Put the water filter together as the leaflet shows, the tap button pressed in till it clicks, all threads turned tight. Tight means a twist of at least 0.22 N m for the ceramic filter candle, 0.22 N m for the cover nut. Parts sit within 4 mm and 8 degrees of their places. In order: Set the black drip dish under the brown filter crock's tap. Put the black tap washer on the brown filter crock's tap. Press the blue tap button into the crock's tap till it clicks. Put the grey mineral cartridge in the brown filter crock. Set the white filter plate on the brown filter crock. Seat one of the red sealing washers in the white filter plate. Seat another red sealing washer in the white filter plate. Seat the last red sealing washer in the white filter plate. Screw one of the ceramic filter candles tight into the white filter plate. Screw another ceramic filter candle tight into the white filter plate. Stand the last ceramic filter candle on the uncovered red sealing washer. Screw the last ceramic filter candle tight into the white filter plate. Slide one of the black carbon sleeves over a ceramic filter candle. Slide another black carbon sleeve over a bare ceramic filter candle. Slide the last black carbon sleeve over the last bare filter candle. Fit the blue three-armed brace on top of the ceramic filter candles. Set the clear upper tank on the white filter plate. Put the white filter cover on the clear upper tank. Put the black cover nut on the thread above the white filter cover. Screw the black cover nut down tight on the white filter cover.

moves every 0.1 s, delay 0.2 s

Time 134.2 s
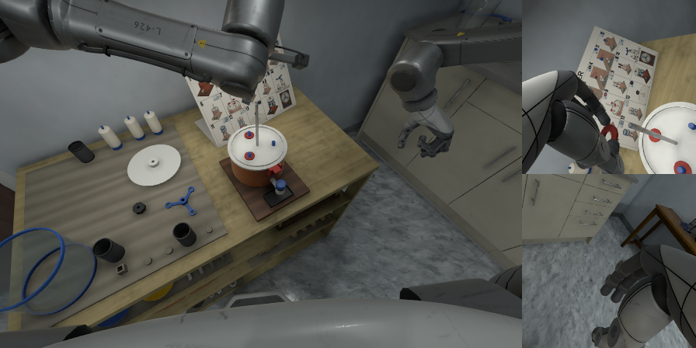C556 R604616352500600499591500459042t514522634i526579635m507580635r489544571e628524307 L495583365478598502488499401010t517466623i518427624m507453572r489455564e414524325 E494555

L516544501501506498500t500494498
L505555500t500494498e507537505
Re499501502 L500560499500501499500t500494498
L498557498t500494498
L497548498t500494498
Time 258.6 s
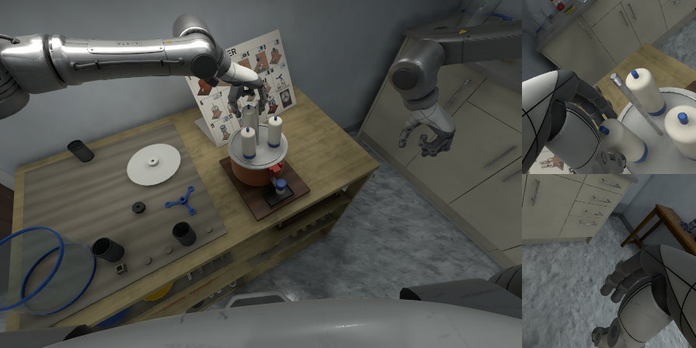C556 R604615352500600499591500459042t514522634i526579635m507580635r489544571e628522307 L490608379499600497412498453043t514479634i526420635m507420635r489456567e396544320 E494555

L499499499501448499500t500499500i500501500m500501500r500500502
L500498499501446500500t501495500i500504500m500504500
L500499498501447501500i500508500
L500499498501464501500i500504500m500504500
L500499499501485501500t501497500i500501500m500504500
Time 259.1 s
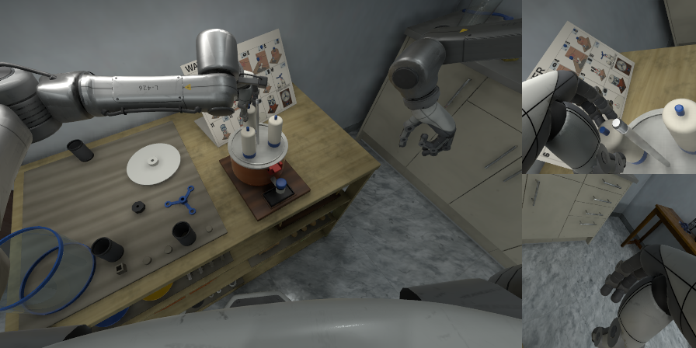C556 R604615352500600499591500459042t514522634i526579635m507580635r489544571e629522307 L491607378503600498487498401039t514477634i526422635m507422635r489456571e400558321 E494556

L499500499501496501500t500499500m500501500
Lt500492498i499504499m500502499r500500498
Lt501490498m500503499r500500497
L499499499t500492499m500503499r500500497
L499499499t500492499r500500497
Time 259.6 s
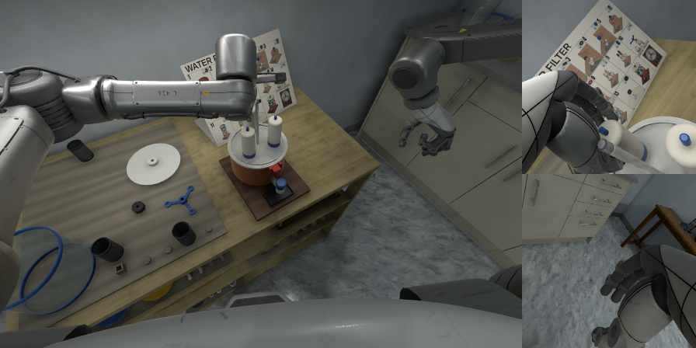C556 R604615352500600499591500459042t514522634i526579635m507580635r489544571e628522307 L491607378502600500510499401034t514474634i526424635m507423635r489456570e407560324 E494555

Lt500490498i499505499m500504499r500500497
L498499499t500489498r500500497
L497500499t501489498i499506500m500505499r500500497
Lt500489498i500506499r500499497
Lt501487497i499507499m500506498r500499497
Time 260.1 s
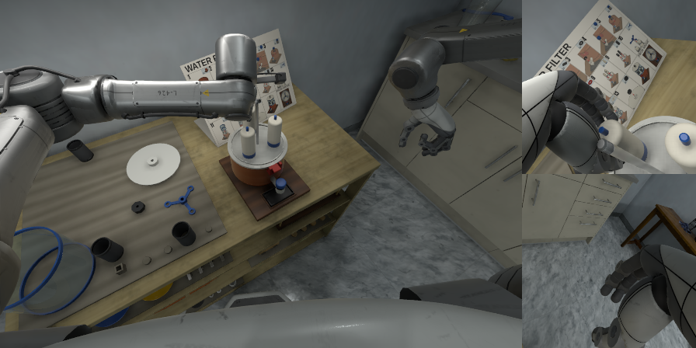C556 R604615352500600499591500459042t514522634i526579635m507580635r489544571e628522307 L490607378502600500510499401033t515474634i525425635m507424635r489456565e406560323 E494555

Lt501485497i499508498
Lt501483496i499508498m500507498r500499498
L498500500500510500500t501483496
L498500500500532500500t501484496r500499499e478493492
L498500499500548500500t501483496r500499499
L498500499500554500500t501483496
